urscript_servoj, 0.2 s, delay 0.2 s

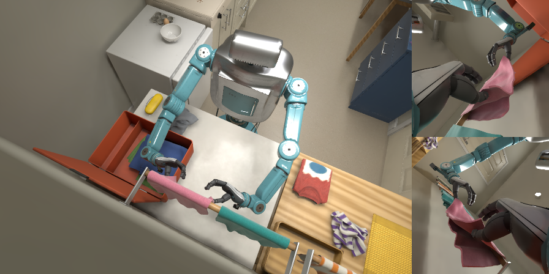R joints 73 12 -39 29 -18 75 -7, 705 -84 312, 74 58 34, -67 64 38, 40, tips 16 35 124, 21 89 125, 4 91 125. L joints 87 20 -100 34 -138 -76 158, 704 90 320, 75 -57 34, 67 65 -37, 37, tips 16 -38 124, 21 -89 125, 4 -91 125. Torso joints 271. Base. Camera 863 126 1278, -38 -17 -91, -43 90 2
servoj([1.2756, 0.2117, -0.6871, 0.5098, -0.3142, 1.3108, -0.1157]) # right
rq_move(148) # right
set_thumb([0.016, 0.035, 0.124]) # right
set_index([0.021, 0.089, 0.125]) # right
set_middle([0.004, 0.091, 0.125]) # right
servoj([1.5257, 0.3459, -1.7375, 0.5954, -2.4044, -1.3234, 2.7517]) # left
rq_move(156) # left
set_thumb([0.016, -0.038, 0.124]) # left
set_index([0.021, -0.089, 0.125]) # left
set_middle([0.004, -0.091, 0.125]) # left
set_torso([0.271])
set_base([0.000, 0.000, 0.0000])

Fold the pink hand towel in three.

rq_move(171) # right
set_thumb([0.016, 0.036, 0.124]) # right
set_index([0.021, 0.082, 0.125]) # right
set_middle([0.004, 0.083, 0.125]) # right
rq_move(179) # left
set_thumb([0.016, -0.039, 0.124]) # left
set_index([0.021, -0.080, 0.125]) # left
set_middle([0.004, -0.083, 0.125]) # left
